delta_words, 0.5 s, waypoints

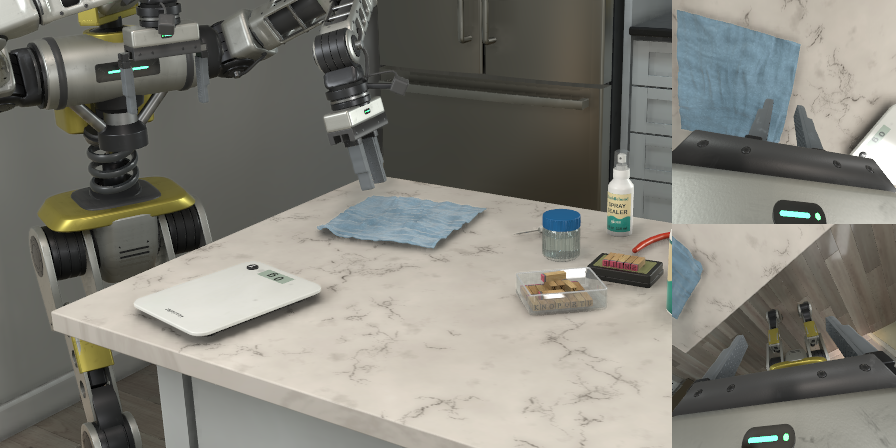R -288 375 1761, 0 100 0, -88 0 -48, 110. L 32 505 1702, 23 97 -13, -50 0 -87, 30. Camera 1523, -2 32 95, 100 5 0

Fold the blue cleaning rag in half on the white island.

R down 55 L left 1 down 61 near 1 tipaway 0
